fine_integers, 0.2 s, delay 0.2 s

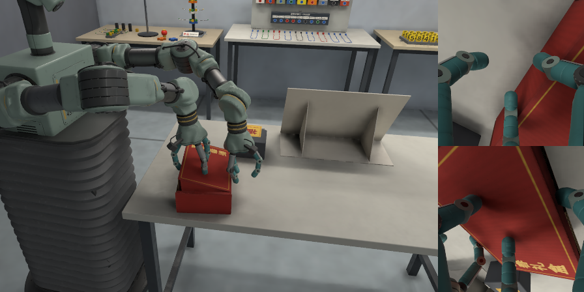R 509 -23 891, 17 4 -98, -64 76 -8, 77, tips 0 -45 147, 52 31 147, -31 14 145. L 645 10 853, 15 -9 -98, -37 -93 3, 57, tips 0 36 147, 32 -18 147, -31 -18 147. Base. Camera 762 -867 1469, -19 84 -50, 98 22 1
50933,-2270,89148,-10244,27829,-385,7680,0,-4470,14690,5217,3060,14698,-3105,1391,14478,64494,1013,85348,30159,-5834,2585,5655,0,3625,14664,3160,-1840,14677,-3116,-1804,14652,0,0,0

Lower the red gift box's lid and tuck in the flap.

51024,-2250,88876,-10306,27884,-451,11198,0,-6027,14690,5040,2876,14692,-6452,3931,14378,64533,1021,85319,30157,-5832,2582,5698,0,3670,14683,3184,-1864,14684,-3137,-1814,14651,7,-3,1
